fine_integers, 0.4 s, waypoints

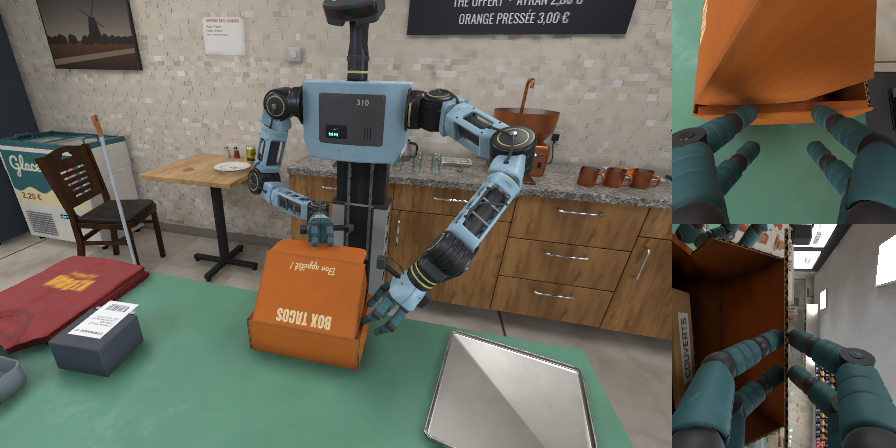R 436 22 977, 93 38 4, -4 0 100, 1, tips 18 -7 130, 19 11 131, -19 11 131, -19 -6 130. L 510 171 867, 2 -59 -81, -100 -1 -2, 44, tips 19 30 131, 19 -30 131, -19 -30 131, -19 30 131. Base. Camera 1120 253 1364, -88 -25 -41, -29 96 2
43625,2226,97706,9609,14615,14963,144,1825,-692,13045,1857,1073,13052,-1857,1130,13077,-1857,-645,13037,51022,17104,86722,18695,-18684,6285,4443,1885,3041,13139,1857,-3022,13120,-1857,-3005,13095,-1857,2977,13146,0,0,0

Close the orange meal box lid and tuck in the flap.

43534,2357,98230,9942,14886,14916,2807,1825,-2092,13045,1857,2301,13055,-1857,2064,13065,-1857,-2045,13037,50896,17043,85875,18776,-18659,5961,4514,1883,2959,13156,1857,-3272,13267,-1857,-3000,13090,-1857,2980,13143,-2,-5,-1
